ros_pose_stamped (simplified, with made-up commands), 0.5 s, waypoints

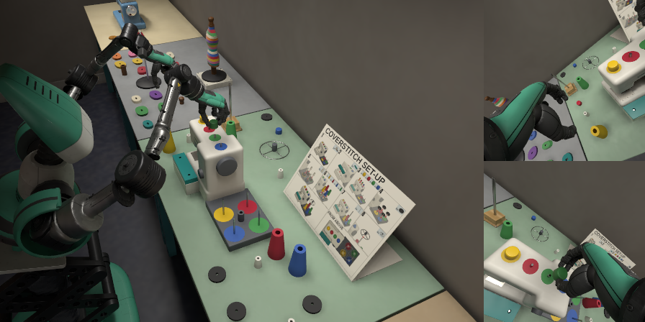R 635 -18 296, 0 0 -100, 100 0 0, 21, tips 15 27 124, 24 64 126, 6 63 125, -10 43 56, -22 42 51. L 557 265 315, -1 1 -100, -100 0 1, 56, tips 15 -11 125, 24 -82 126, 7 -83 126, -10 -40 66, -22 -39 60. Base. Camera 288 -1046 1008, 31 71 -63, 92 -40 0
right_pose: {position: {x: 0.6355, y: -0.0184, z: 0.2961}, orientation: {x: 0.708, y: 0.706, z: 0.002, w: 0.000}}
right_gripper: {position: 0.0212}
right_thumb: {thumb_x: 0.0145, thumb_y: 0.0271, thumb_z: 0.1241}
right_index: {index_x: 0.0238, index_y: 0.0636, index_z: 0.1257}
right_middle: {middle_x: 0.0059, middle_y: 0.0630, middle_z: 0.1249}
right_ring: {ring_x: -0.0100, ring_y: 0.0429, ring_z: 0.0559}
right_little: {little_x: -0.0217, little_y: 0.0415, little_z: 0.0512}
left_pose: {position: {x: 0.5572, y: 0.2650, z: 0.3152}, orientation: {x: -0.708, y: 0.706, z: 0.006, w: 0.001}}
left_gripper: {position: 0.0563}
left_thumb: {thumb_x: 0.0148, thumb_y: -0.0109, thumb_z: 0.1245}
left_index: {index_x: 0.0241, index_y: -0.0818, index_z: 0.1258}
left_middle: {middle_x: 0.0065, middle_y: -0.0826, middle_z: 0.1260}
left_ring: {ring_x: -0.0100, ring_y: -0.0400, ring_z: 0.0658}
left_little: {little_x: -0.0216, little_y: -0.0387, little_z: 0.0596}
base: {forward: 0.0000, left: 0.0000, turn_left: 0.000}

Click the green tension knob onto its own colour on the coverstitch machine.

right_pose: {position: {x: 0.6374, y: -0.0136, z: 0.2959}, orientation: {x: 0.706, y: 0.708, z: 0.004, w: 0.003}}
right_gripper: {position: 0.0066}
right_thumb: {thumb_x: 0.0165, thumb_y: 0.0441, thumb_z: 0.1193}
right_index: {index_x: 0.0221, index_y: 0.0535, index_z: 0.1227}
right_middle: {middle_x: 0.0058, middle_y: 0.0569, middle_z: 0.1226}
right_ring: {ring_x: -0.0100, ring_y: 0.0425, ring_z: 0.0560}
right_little: {little_x: -0.0211, little_y: 0.0413, little_z: 0.0515}
left_pose: {position: {x: 0.5575, y: 0.2647, z: 0.3151}, orientation: {x: -0.708, y: 0.706, z: 0.006, w: 0.001}}
left_gripper: {position: 0.0565}
left_thumb: {thumb_x: 0.0149, thumb_y: -0.0110, thumb_z: 0.1245}
left_index: {index_x: 0.0242, index_y: -0.0816, index_z: 0.1258}
left_middle: {middle_x: 0.0066, middle_y: -0.0825, middle_z: 0.1260}
left_ring: {ring_x: -0.0100, ring_y: -0.0399, ring_z: 0.0658}
left_little: {little_x: -0.0214, little_y: -0.0388, little_z: 0.0596}
